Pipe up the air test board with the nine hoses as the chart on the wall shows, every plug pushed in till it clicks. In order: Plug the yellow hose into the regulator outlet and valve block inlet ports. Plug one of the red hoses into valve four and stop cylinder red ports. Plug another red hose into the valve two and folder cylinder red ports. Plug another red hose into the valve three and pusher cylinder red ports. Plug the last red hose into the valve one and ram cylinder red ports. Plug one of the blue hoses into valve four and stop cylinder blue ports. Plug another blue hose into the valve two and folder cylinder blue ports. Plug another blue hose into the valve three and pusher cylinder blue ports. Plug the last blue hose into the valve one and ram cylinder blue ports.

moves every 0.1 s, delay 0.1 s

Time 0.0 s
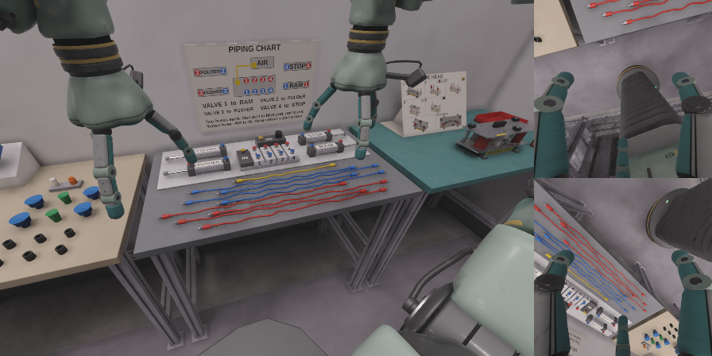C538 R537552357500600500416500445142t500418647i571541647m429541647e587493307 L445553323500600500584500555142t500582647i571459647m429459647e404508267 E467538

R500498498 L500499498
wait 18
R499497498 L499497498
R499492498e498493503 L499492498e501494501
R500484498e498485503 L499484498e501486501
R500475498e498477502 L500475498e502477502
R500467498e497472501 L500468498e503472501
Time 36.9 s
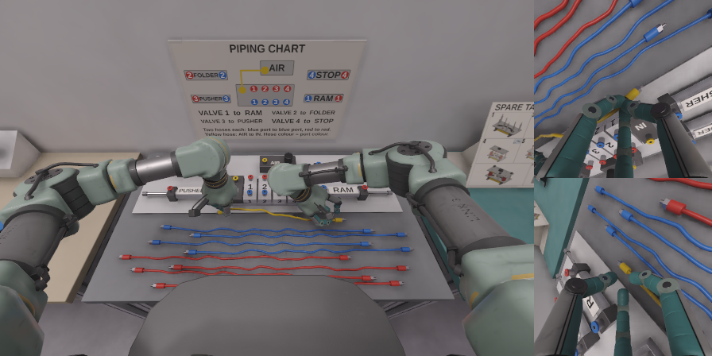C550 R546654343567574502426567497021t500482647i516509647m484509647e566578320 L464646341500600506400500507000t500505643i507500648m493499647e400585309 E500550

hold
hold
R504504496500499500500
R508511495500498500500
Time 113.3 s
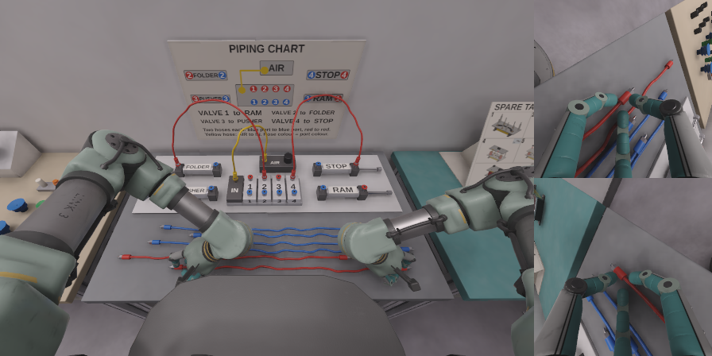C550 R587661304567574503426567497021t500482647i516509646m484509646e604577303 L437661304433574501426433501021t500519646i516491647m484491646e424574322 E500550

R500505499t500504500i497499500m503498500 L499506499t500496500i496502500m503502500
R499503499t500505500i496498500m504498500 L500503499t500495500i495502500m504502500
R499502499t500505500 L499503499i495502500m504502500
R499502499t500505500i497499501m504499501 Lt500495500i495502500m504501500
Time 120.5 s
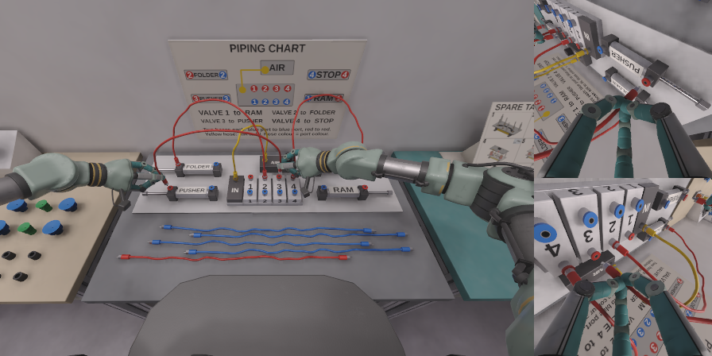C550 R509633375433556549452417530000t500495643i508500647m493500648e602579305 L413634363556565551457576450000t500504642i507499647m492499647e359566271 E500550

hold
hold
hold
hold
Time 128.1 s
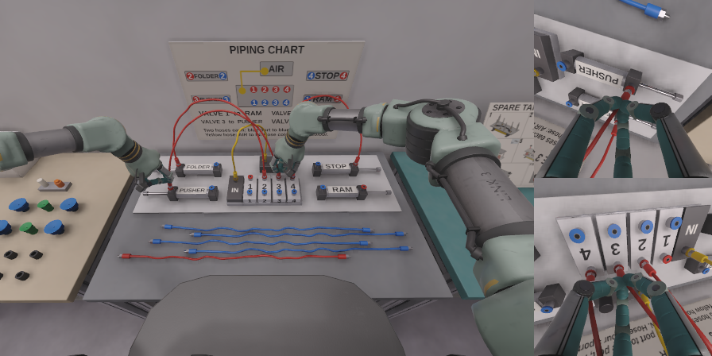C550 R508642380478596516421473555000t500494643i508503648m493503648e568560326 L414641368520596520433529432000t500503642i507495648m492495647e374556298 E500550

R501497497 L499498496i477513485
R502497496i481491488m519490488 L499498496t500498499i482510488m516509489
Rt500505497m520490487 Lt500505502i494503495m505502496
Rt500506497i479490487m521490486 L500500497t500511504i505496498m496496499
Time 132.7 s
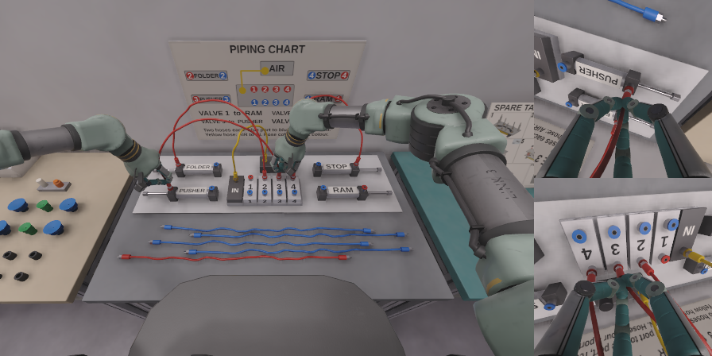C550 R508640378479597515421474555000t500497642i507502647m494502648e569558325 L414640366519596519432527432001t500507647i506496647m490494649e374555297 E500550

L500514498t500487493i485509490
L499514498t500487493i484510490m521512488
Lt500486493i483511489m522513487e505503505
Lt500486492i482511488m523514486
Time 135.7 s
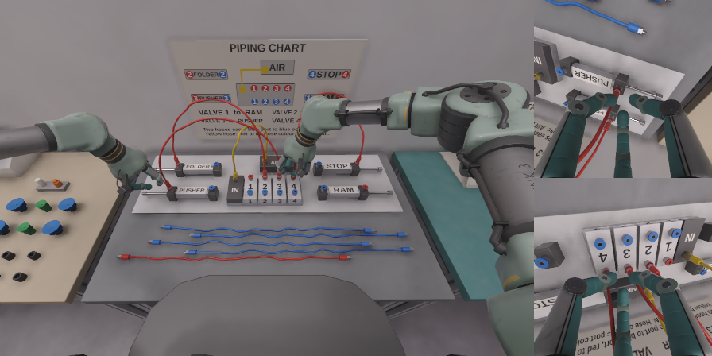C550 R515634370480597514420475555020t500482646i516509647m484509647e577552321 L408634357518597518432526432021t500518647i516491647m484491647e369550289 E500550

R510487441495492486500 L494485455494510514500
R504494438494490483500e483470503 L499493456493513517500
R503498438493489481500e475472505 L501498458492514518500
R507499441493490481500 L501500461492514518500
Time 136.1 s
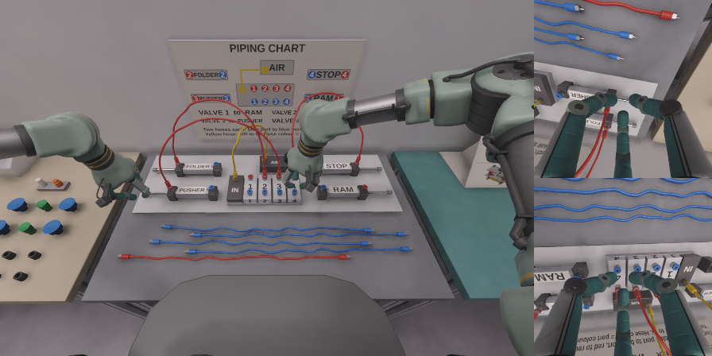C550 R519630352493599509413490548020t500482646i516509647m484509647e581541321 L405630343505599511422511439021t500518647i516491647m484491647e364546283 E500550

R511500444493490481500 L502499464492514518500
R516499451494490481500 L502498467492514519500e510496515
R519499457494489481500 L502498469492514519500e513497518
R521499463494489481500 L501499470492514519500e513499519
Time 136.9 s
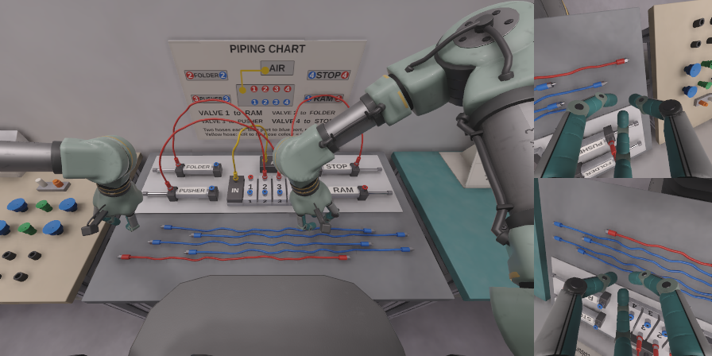C550 R530631323535594499409534524020t500482646i516509647m484509647e564529323 L403631322466594498411467469021t500518647i516491647m484491647e369543290 E500550

R521525469494490481500e475536509 L501524474493514519500e522528528
R521533475494490481500e479550508 L501532479493514519500e526534528
R520537482494489482500e484559506 L501536484493514518500e530538529
R516536490495490483500e486559503 L501536491493513516500e531539526
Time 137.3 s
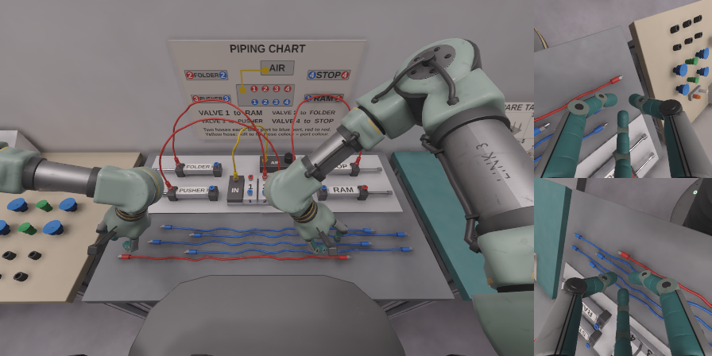C550 R538639313554584498417554511020t500482646i516509647m484509647e557540325 L403639314446584498417446487021t500518647i516491647m484491647e376551298 E500550

R512534494495492486500e488555500 L502534495494511514500e526539519
R507530497497495490500e494548498 L501530497496507509500e519535510
R504527498e499539497 L501527498e511529503
R502518498 L500518499e505518500
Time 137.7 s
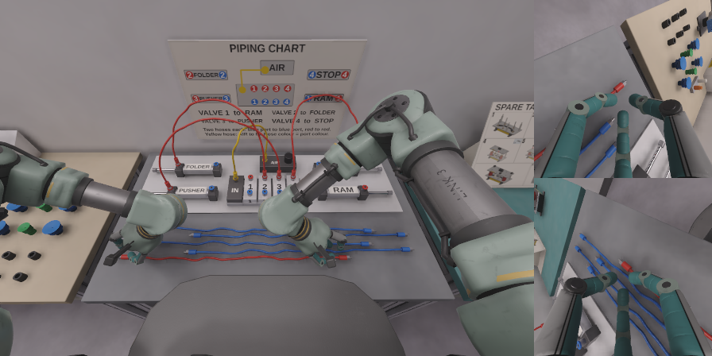C550 R541650311567574499426567501020t500482646i516509647m484509647e552558326 L402650313434575499425434500021t500518647i516491647m484491647e385563305 E500550

Le503509500
R501502499 L501501499
hold
hold
hold
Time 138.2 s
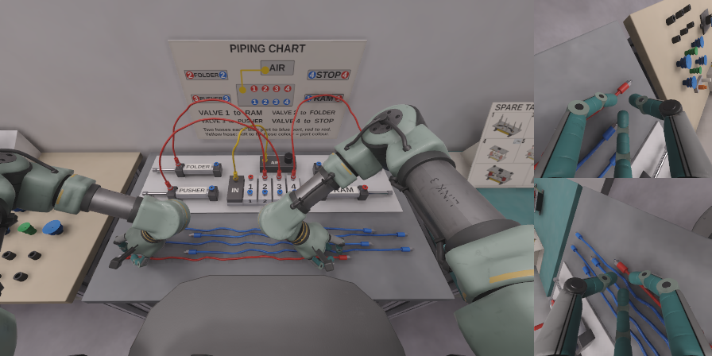C550 R542654311567574499426567501020t500482646i516509647m484509647e553564325 L402654313434575500425434500021t500518647i516491647m484491647e386568305 E500550

R501499499
R501499500
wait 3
R513502499500499501500e516507498
R526505499e533514495
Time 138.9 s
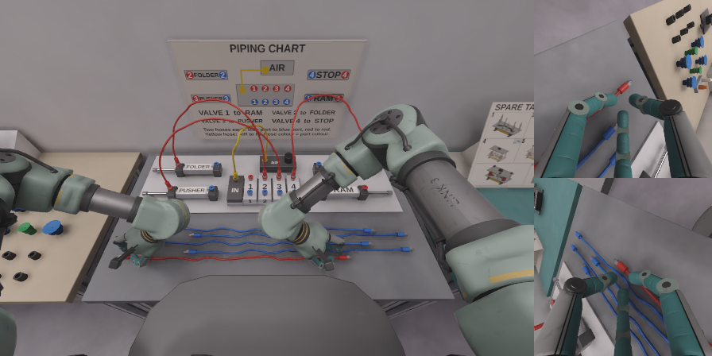C550 R542654312567574499426567500020t500482646i516509647m484509647e553564325 L402654313434575500425434500021t500518647i516491647m484491647e386568305 E500550

R537507498501499501500e543516493
R538508499501499501500e541513492
R527511499e527513493
R515514499e514516494
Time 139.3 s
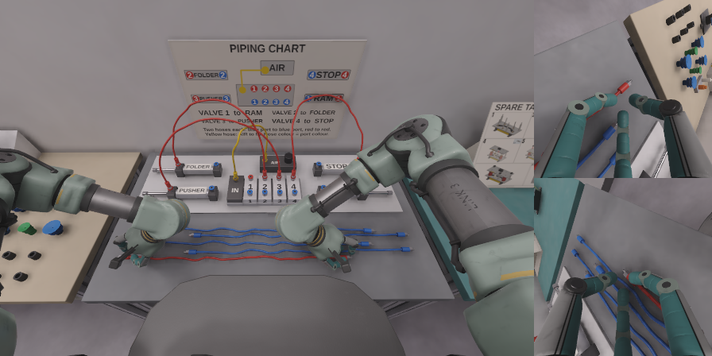C550 R553657312566575500425566500020t500482646i516509647m484509647e567569323 L402654313434575500425434500021t500518647i516491647m484491647e385568305 E500550

R504512498e505517495
R500509496e504514496
R500503493e504512496
R501501489e503509497
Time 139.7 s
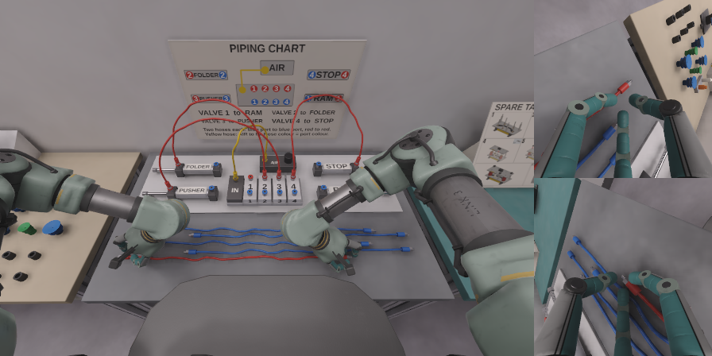C550 R554661311567575500425567500020t500482646i516509647m484509647e569573321 L402654313434575500425434500021t500518647i516491647m484491647e386568305 E500550

R502499486e502506498
R501499486e501504499
R501496490e499500500
R498493495500501500500e498497501
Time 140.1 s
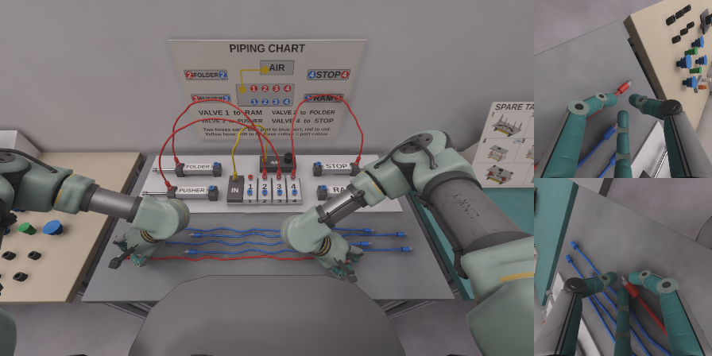C550 R554661307566575501425566500020t500482646i516509647m484509647e569574321 L402654313434575500425434500021t500518647i516491647m484491647e385567305 E500550

R488486500500507500500e492490504
R476481504500513500500
R467481506500513500500
R465485506
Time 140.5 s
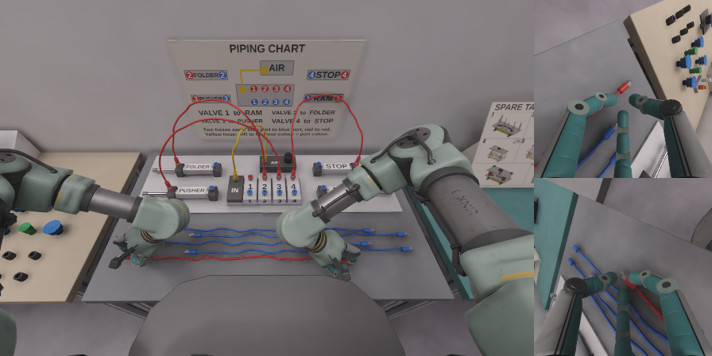C550 R548656308566575494426567507020t500482646i516509647m484509647e564570323 L402654313434575500425434500021t500518647i516491647m484491647e385568305 E500550

R474491504
hold
hold
hold
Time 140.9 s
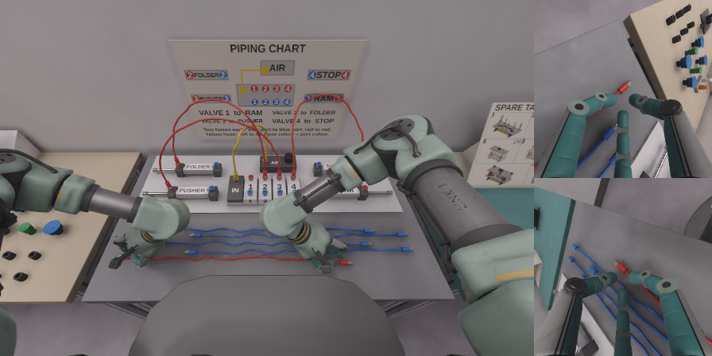C550 R542654309566574492426567509020t500482646i516509647m484509647e558568324 L402654313434575500425434500021t500518647i516491647m484491647e386568305 E500550

hold
hold
R507505498 L494505499501501501500
R513511498 L487512498
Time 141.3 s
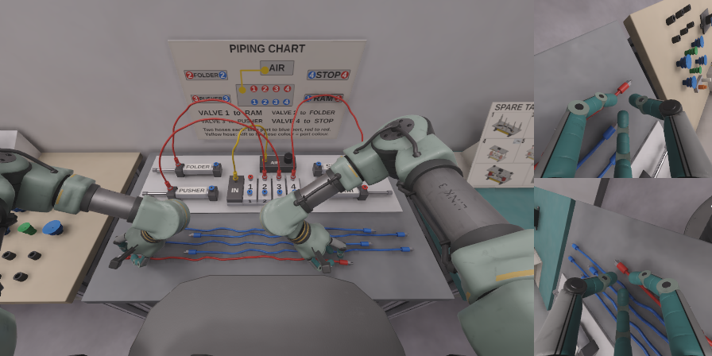C550 R542654309566575492426567509020t500482646i516509647m484509647e558569324 L402654313434575500425434500021t500518647i516491647m484491647e385568305 E500550

R516517497 L485518497500502501500
R513519497500499500500 L488519497500502501500
R508517498 L494516498
R504513499 L497512499
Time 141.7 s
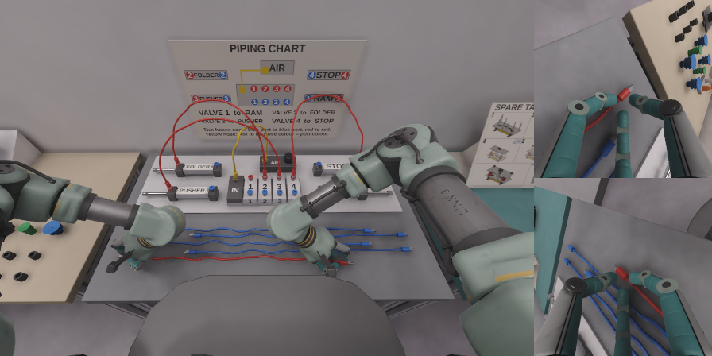C550 R546660308566574492426567509020t500482646i516509647m484509647e562574323 L397660312433574501426433502021t500518647i516491647m484491647e384572302 E500550

R502509499 L500508499
R501505499t500504500i496498500m504498500 L501505499t500496500i496502500m504502500
R501504498t500505500i495497500m504497500 L501503499t500495500m505503500
Rt500505500m504498500 L501502499t500495500i496502500m505502500
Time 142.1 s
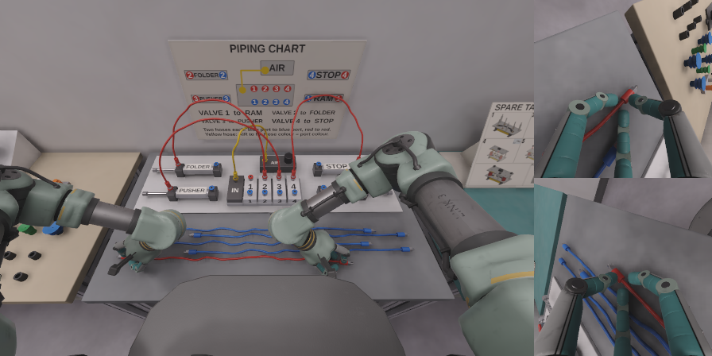C550 R547663308566574492426567509014t500485647i513507647m487507647e562576322 L397663313433574502426433502014t500516647i513493646m487494647e384574302 E500550

R501502499t500505500i495498500m504498500 L501502499t500495500i496501500m505501500
Rt500505500i495499500m504499500 Lt500495500i496501500m505501500
R501501499t500499500i495499500m504499500 Lt500500499i496501501
R501500499t500499499i495498500m505499500 Lt500500499i496501500m505501500
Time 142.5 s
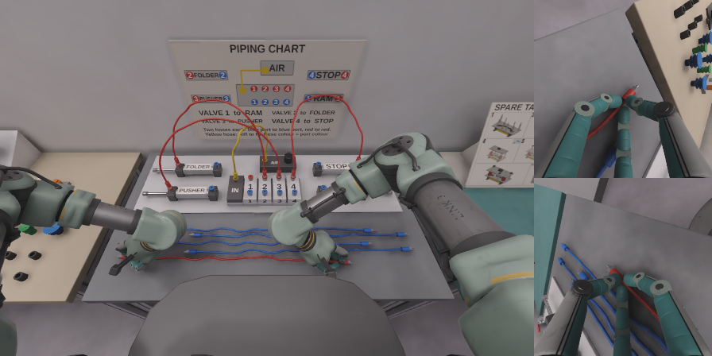C550 R547663309566574492426567509007t500487647i509504647m490505647e562576322 L397663313433574502426433502007t500513647i510496647m491496647e384575302 E500550

R501496499i494498500m505498500e502500500 L500495498t500500499i495501500m506502500
R501489499i498500500m506499500e504495501 L500488498i498499500
R500479499501500502500t500504498i493498496m507498496 L501478498500500498500t500497499i494501497m506501497
R499470499501500504500t500508497i488494492m512495493 L503470499500500495500t500492497i488505493m511506493
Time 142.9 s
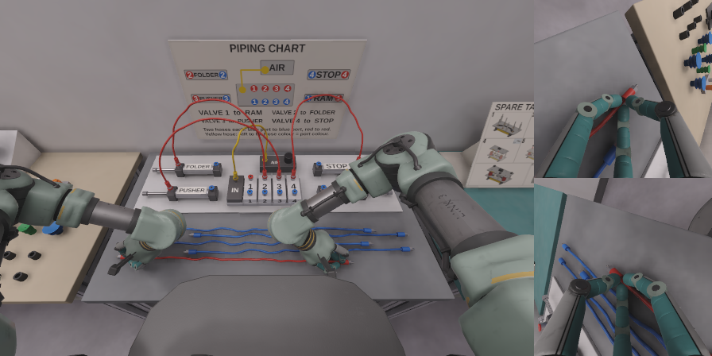C550 R546661308566575492426566508006t500487646i509504648m491504648e563574322 L397661312433574502426433502006t500513646i511496648m492496648e383572301 E500550

R498465499501500507500t500508497i486493492m512494492 L505465499500500492500t500492497i486506493m512506492
R496465500501500509500t500501501i497501499m502501499 L506465499500500491500t500497501i497499499m503500499
R495471500501500510500t500501499i490497495m510497495 L506470499500500491500t500498499i491502496m510504495
R496478500501500508500t500502499i488496494m512496494 L505477499500500492500t500497498i490503495
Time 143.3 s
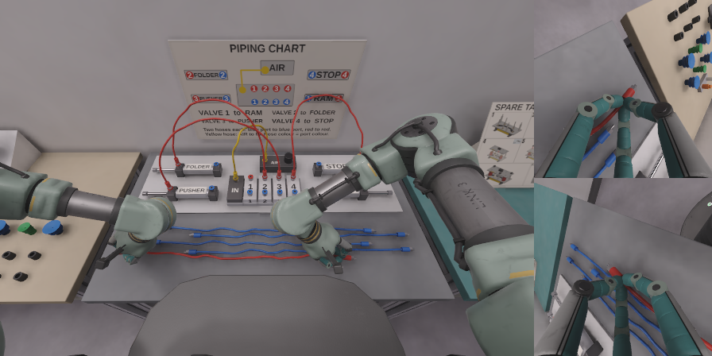C550 R545651309560580493421560509002t500492645i508503647m490503647e566567323 L399651312440580502420440502002t500509646i510497647m492497648e379566299 E500550

R498487500501500505500i489496494m512496494 L504486499i489504495m511505494
Rt500502499m511497495
R500497499t500503499i488496494m512496494 Lt500497499
Rt500504498i487495493 L501498499t500499500i493501497m507502497
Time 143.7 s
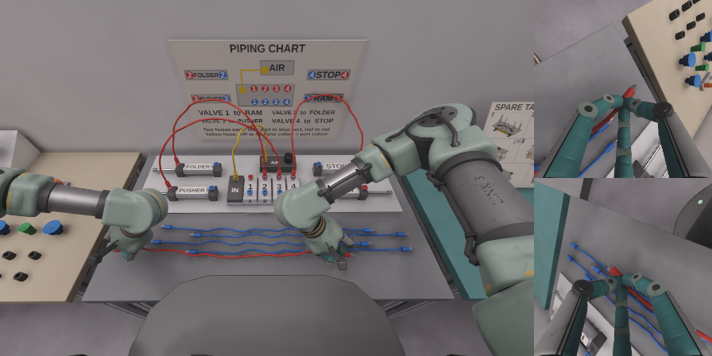C550 R544647309555583494417556510001t500492645i508502647m491502647e570562323 L400647312444583502417444502001t500508645i509498647m492498647e375562296 E500550

Ri486495492m514495493 Lt500497499i490503495m511504495
Rt500501502i498501500m502502500 Lt500496498i488504494m512505494
Lt500495497i487505493m513505492
Rt500501502i497502499 Lt500494497i486505493m514506492
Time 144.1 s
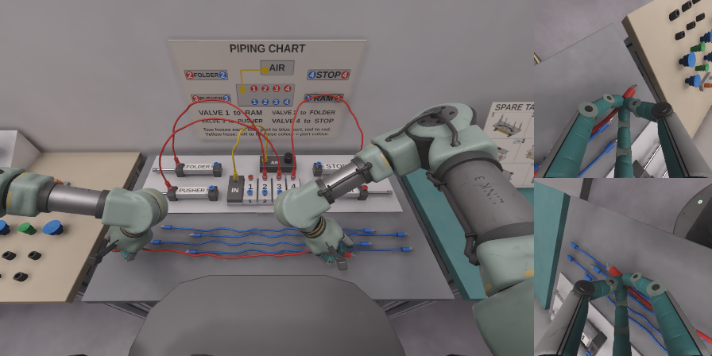C550 R544647309555583494418556510001t500493645i509502648m490503648e570562323 L400647312444583502417444502001t500508645i509498647m493498648e375562296 E500550

Rt500503501 Lt500494497i485505492m515506491
Rt500504501 Lt500494497i484505491m516506490
Rt500504500 Lt500493496i483506490m517507489
Rt500504498i490495495m510495495 Li482506489m518507488
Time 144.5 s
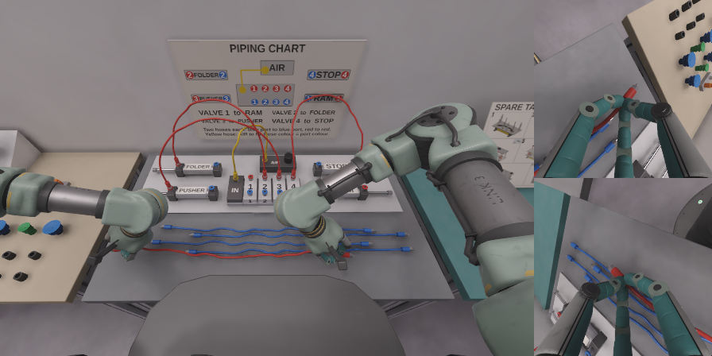C550 R544647309555583494418556510001t500497647i510505649m490505648e570562323 L400647312444583502417444502000t500506644i509499647m493499647e375562296 E500550

Rt500514490i475486483m524486483 Lt500492496i481507489m519508488
Rt500524482i465480470m535480470 Lt500491495i481508488m520509487
Rt500527479i463479464m537479465 Li480508487m521509486
R501497499501501502500i464479465 L501496499500499498500t500490494i479509486m522510485
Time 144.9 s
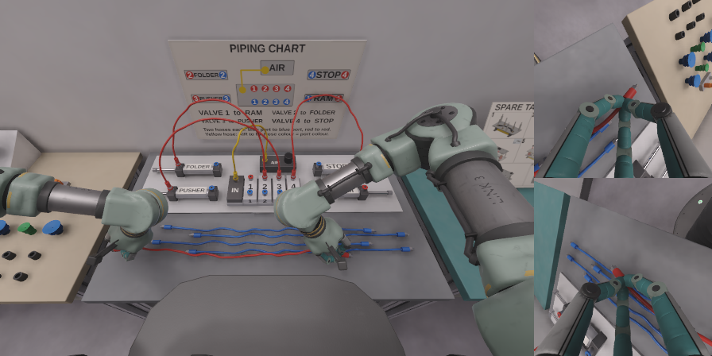C550 R544647309555583494418556510000t500497646i507504648m493504647e570562323 L400647312444583502417444502000t500506644i508499647m493499647e375562296 E500550

R502492499502502505500m535480466 L501492499501498495500t500489494i478509485m523510484
R504486500504504510500 L501485499503496490500t500488493i477510484m524511483
R506479500506507515500e544491487 L503479500505494485500i476510483m525511482
R509475502508508518500 L506474500506493481500t500487492i475511482m526512481
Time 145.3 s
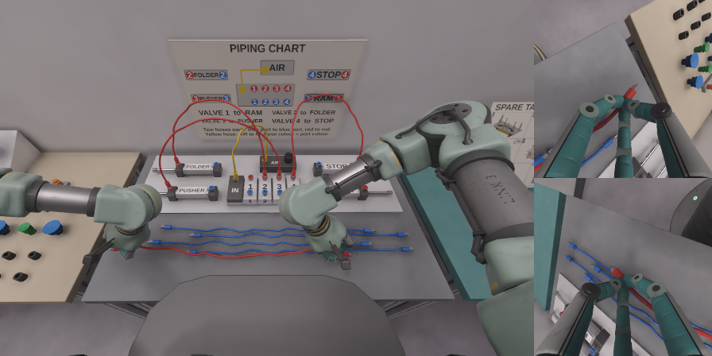C550 R544644309548588495413548515000t500497646i507504648m493504647e577559321 L400644312452588502412452498000t500506644i508499647m493499647e370559291 E500550

R513473505508509520500 L511472503506492480500i474511481m527513480
R518473509509509520500 L518471505507492479500t500486491i473512480m528513479
R522473511508510521500 L525471507507492479500t500485491i473512479m528514478
R525474513509510520500 L532472508507492479500t500484490i472513478m529514477
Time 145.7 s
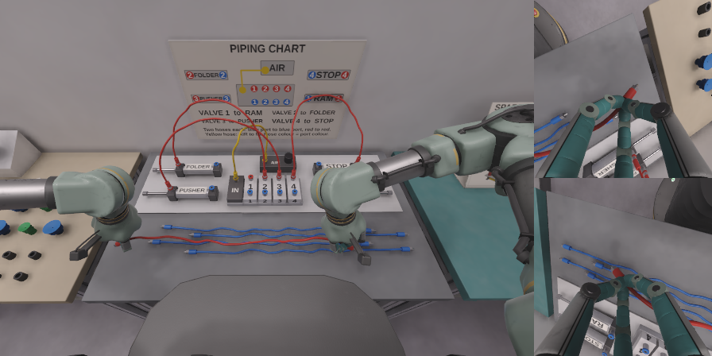C550 R548636312526597500407525528000t500497646i507504648m493504647e599556312 L406636314474596505404475486000t500506644i508499647m493499647e363555281 E500550

R527475514509509520500 L536473508506492479500t500484489i471513477m530515475
R527477514509509520500 L539476508506492479500t500483489i470514476m531515475
R526480514509509520500 L541479508506492478500t500482488i470514475m532516473
R524484513509509520500 L543483508506492478500i469515474m532516472
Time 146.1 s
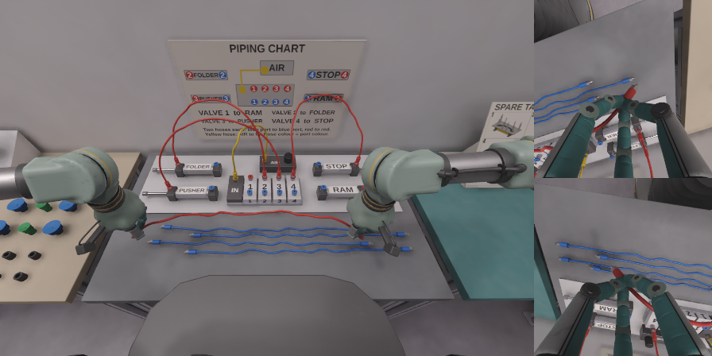C550 R555629316507600507408503538000t500497646i507504648m493504647e615555299 L416628317494599510403496477000t500505644i508499647m493499647e361553278 E500550

R523488512509509520500 L545487509506492478500t500481487i468515472m533517471
R522491511509509520500 L547491509507491478500m534517470
R521495511509509521500 L548495510507491479500t500480486i467516470m534517469
R520497510509509521500 L548498509507492479500t500479485i466516469m535518467
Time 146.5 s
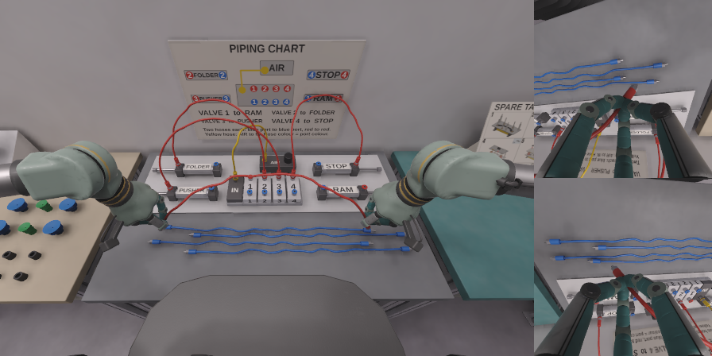C550 R562625321482597519415476548000t500498646i507504648m493504647e632557275 L434624321519596519409525468000t500505643i508499647m493498647e361555279 E500550

R519499510509509520500 L549499510506492479500i465517468m536518466
R519499509509509520500 L549499510506492478500t500479485m536519466
R518499509509509520500 L550499511507492478500
R518499509509510521500 L549500510507492478500
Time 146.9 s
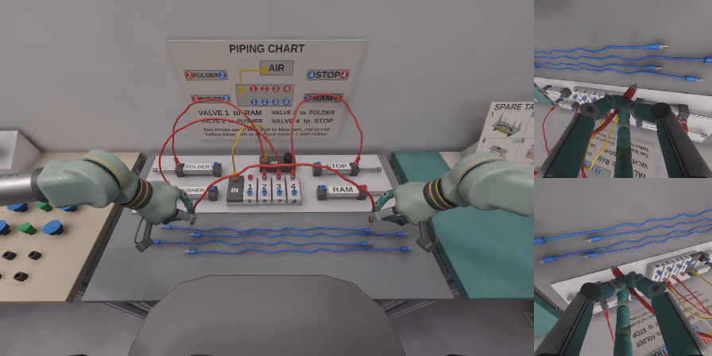C550 R567625325466589529427455552000t500498646i507504648m493504647e637558262 L449624325537589527419545462000t500505643i507499647m493498647e363559282 E500550

R517499510509510521500 L549500510507492478500
R519500512509509519500 L549500512506492479500
R521500517508508517500 L548500515506493481500
R524501527506506512500 L545501525505495486500
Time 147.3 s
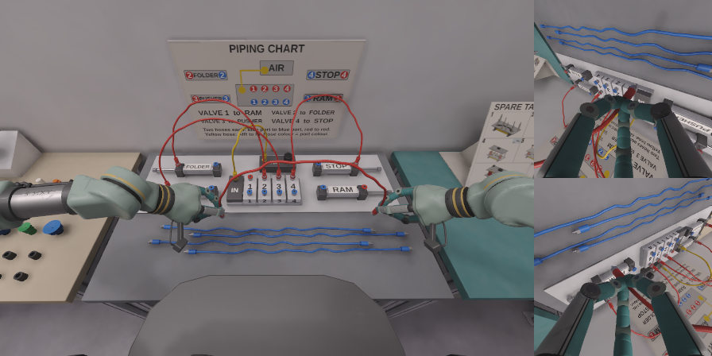C550 R574625330449575543447434553000t500498646i507504648m493504647e640557249 L468624330555574538438567460000t500505643i507499647m493498647e369572287 E500550

R526502540504504507500 L538502539503497492500
R522504548 L528505553
R514508550 L516509561
R506511547 L507512564
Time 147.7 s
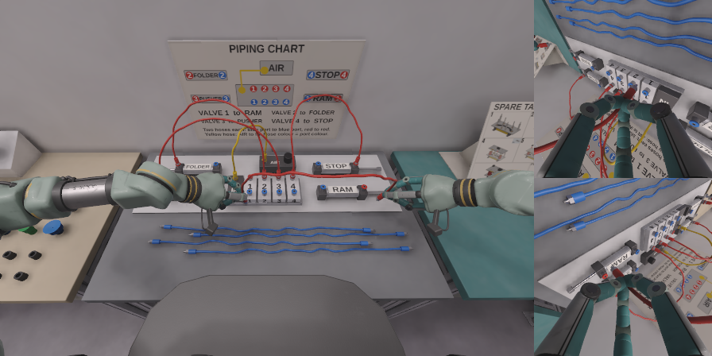C550 R581626342446570547453429552000t500498646i507504648m493504647e639559253 L478626343559569541443572460000t500504643i507499647m493498647e376577294 E500550

R501513542 L500513564
R498512537 L498512560e525491525
R498511531 L498511553
R499509525 L499509543
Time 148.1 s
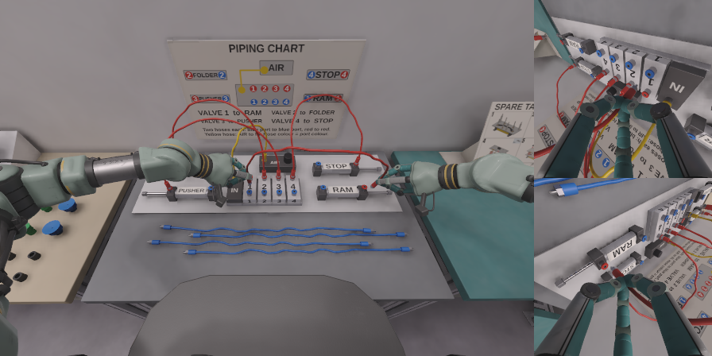C550 R582631357446570547453429552000t500498646i507504648m493504647e634565267 L479631366559569541444572460000t500504643i507499647m493498647e386574304 E500550

R499507518e490507521 L499506532
R499504511 L499503521
hold
hold
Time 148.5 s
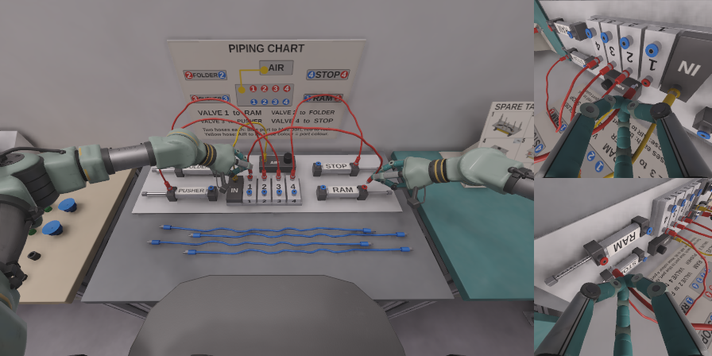C550 R582634362446570547453429552000t500498646i507504648m493504647e632567271 L479633374559569541444572460000t500504643i507499647m494498647e390574307 E500550

hold
hold
hold
hold
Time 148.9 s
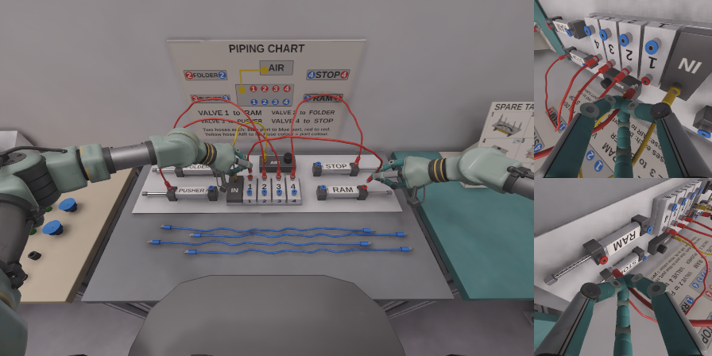C550 R582634363446570547453429552000t500498646i507504648m493504647e632567271 L479633375559569541444572460000t500504643i507499647m494498647e391574308 E500550

R498498499 L498500498
hold
hold
R498498499
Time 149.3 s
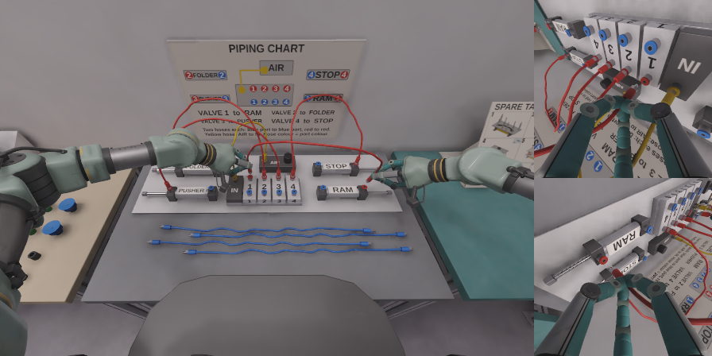C550 R581634363446570547453429552000t500498646i507504648m493504647e632567271 L479633375559569541444572460000t500504643i507499647m494498647e391574308 E500550

hold
hold
hold
hold
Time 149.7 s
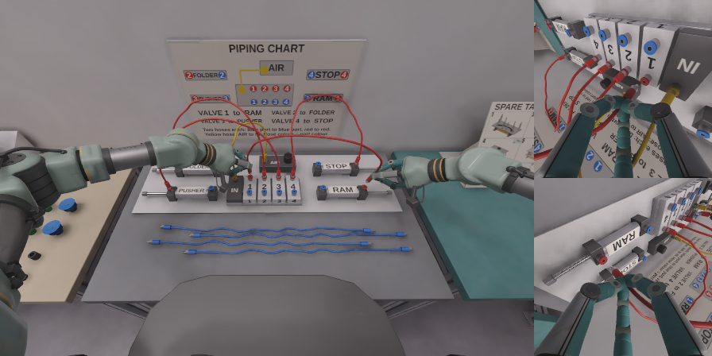C550 R581634363446570547453429552000t500498646i507504648m493504647e632567272 L479633375559569541444572460000t500504643i507499647m494498647e391574308 E500550

hold
hold
hold
hold
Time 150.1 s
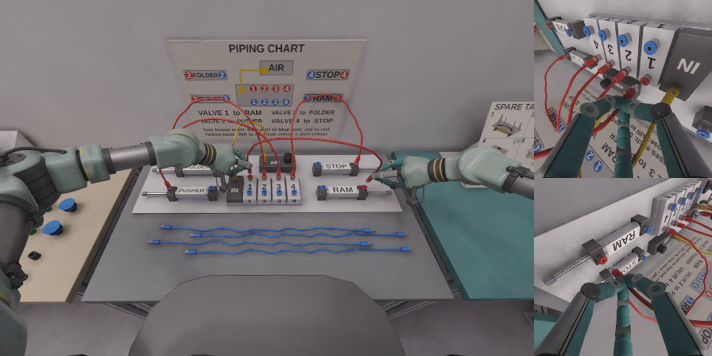C550 R581634363446570547453429552000t500498646i507504648m493504647e632567272 L479633375559569541444572460000t500504643i507499647m494498647e391574308 E500550

hold
hold
R499502497493499498500 L498503498499500501500
R500505498485498495500 L496507499498500503500
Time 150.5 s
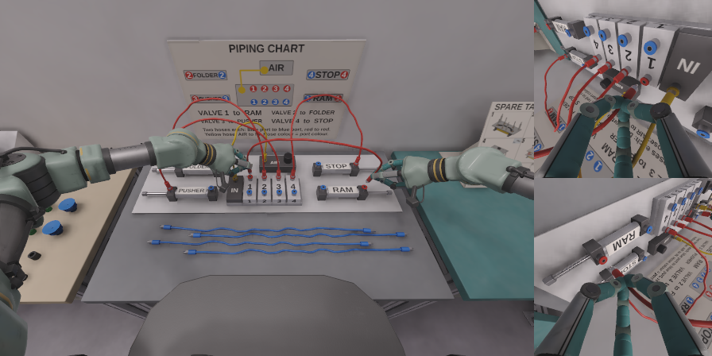C550 R581634363446571546453430553000t500498646i507504648m493504647e632567272 L479634375559569541443572460000t500504643i507499647m494498647e391574308 E500550

R498506503479497492500 L498509501497500504500
R497504509479498492500 L500507504498500505500
R495503509484498494500 L502505505498500503500
R497502506 L501504504
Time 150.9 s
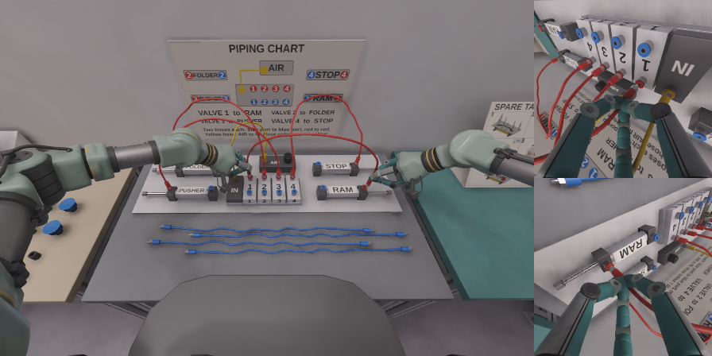C550 R581636364451582529447445565000t500498646i507504648m493504647e628565280 L479636376556573539440568458000t500504643i507499647m494498647e393574309 E500550

R498502502497500498500 L501503502
R499501501 L501503500
R499502500 L501503500
R498502501 L501503501
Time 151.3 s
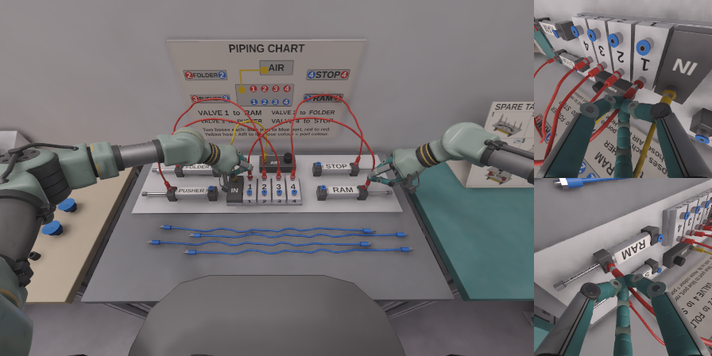C550 R581638365453584525446450567000t500498646i507504648m493504647e625565285 L479638377555574539440567457000t500504643i507499647m493498647e395574310 E500550

R498503501 L500503502
R498503501500500499500 L500503501500500501500
R498502499499499494500 L500503500496500506500
R497502498497499488500 L501502498492500511500
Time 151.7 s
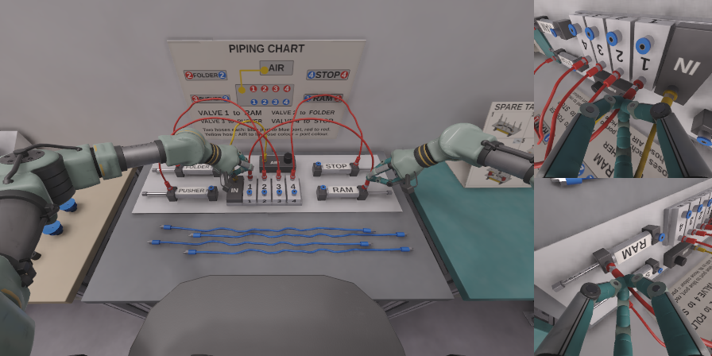C550 R581639366453585525446450567000t500498645i507504648m493504647e624566286 L479639378555574539440567457000t500504643i507498647m494498647e396575311 E500550

R496502498496498484500 L502500498489500515500
R496502498496499481500e488485519 L502501498488500517500
R497503498496499481500e486485521 L501501499487500518500
R496499499497499482500 L501502498487500518500
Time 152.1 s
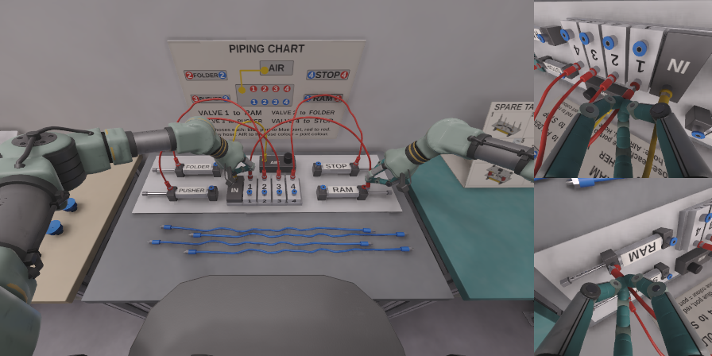C550 R580640365468592521437463568000t500498645i507504648m493504647e622563289 L480639378543585530430552451000t500504643i507498647m494497647e402569316 E500550

R497498499498499487500 L500501498487500518500
L500502497488500517500
L500502497491500513500
hold
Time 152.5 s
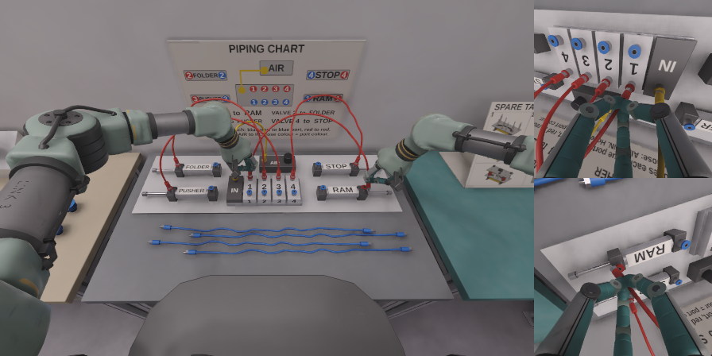C550 R580640365481596519432473568000t500498645i507504648m493504647e619559294 L480639378524596517422529445000t500504643i507498647m494497647e416562322 E500550

hold
hold
hold
hold
